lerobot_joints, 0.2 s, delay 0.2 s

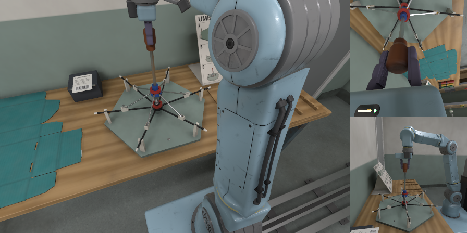R joints 3 9 16 76 -41 117 -103, 474 73 1062, 0 0 -100, -97 23 0, 31. Torso joints 282. Base. Camera 14 159 1267, 63 -22 -75, -33 -95 0
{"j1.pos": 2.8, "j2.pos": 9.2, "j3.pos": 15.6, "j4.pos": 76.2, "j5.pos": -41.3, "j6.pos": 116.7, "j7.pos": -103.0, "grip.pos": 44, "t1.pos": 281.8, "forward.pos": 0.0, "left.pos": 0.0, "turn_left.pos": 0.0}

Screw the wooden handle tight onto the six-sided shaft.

{"j1.pos": -2.1, "j2.pos": 10.6, "j3.pos": 11.4, "j4.pos": 74.2, "j5.pos": -41.7, "j6.pos": 117.5, "j7.pos": -57.2, "grip.pos": 37, "t1.pos": 281.8, "forward.pos": 0.0, "left.pos": -0.2, "turn_left.pos": 0.0}
